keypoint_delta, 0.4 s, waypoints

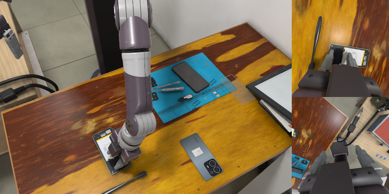R -438 537 569, 0 100 0, -95 0 30, 94. L -92 758 306, -37 93 -5, -49 -15 86, 44. Camera 1511, 1 81 59, 100 -1 0

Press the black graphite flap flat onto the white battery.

R500500500500500500500500500 L493503505502500498502499498
